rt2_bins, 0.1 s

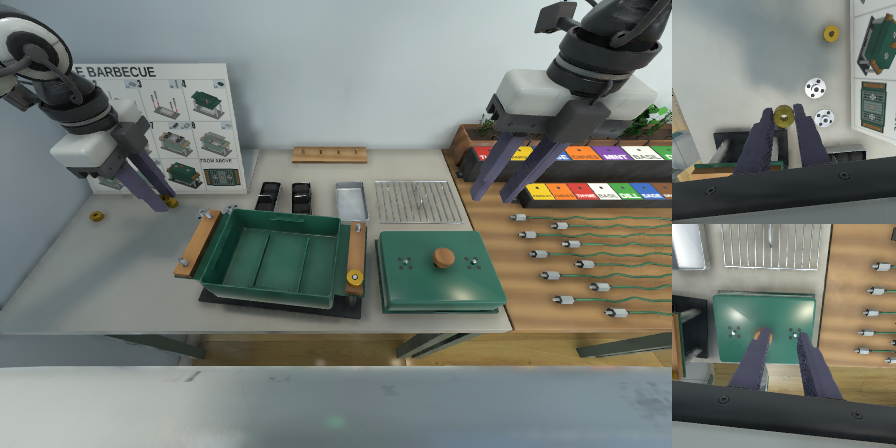R 400 -248 1015, 0 0 -100, -11 -99 0, 36. L 455 343 935, 0 0 -100, 100 -1 0, 26. Base. Head 0 55. Camera 142 0 1295, 57 0 -82, 0 -100 0

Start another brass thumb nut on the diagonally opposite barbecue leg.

0 128 128 128 128 128 128 184 121 110 135 128 126 116 255 128 128 128 128 128
